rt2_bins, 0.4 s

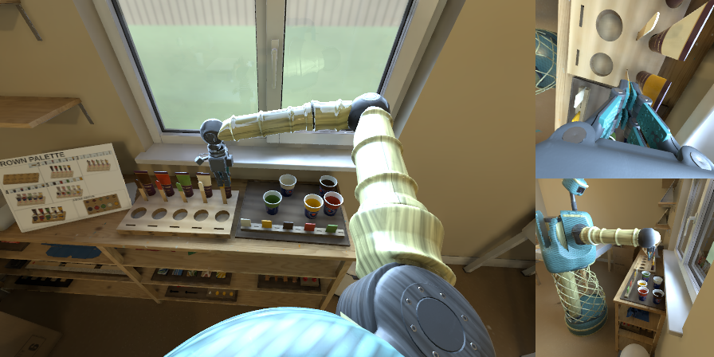R 717 -272 169, 0 -1 -100, 78 -63 0, 1. Base. Head -37 42. Camera 118 -51 742, 60 -44 -67, -60 -80 0

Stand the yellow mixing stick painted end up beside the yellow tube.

0 128 128 120 128 128 128 255 128 128 128 128 128
